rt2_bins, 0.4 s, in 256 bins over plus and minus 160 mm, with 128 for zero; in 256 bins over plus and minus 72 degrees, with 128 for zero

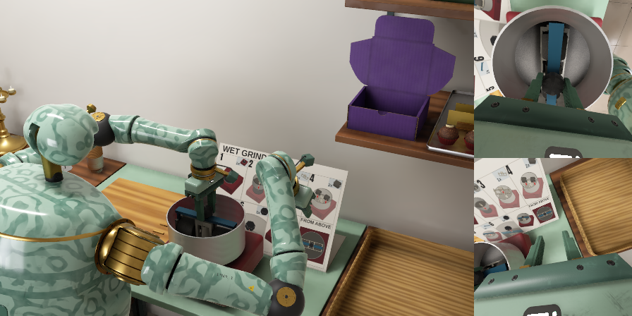R 529 -384 289, 57 -1 -82, -3 -100 -1, 36. L 477 -121 212, 0 -1 -100, -100 3 0, 38. Base. Camera -575 -970 1133, 71 50 -49, 57 -82 -2

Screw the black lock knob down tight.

0 128 128 128 128 128 128 172 128 128 128 128 127 63 255 128 128 128
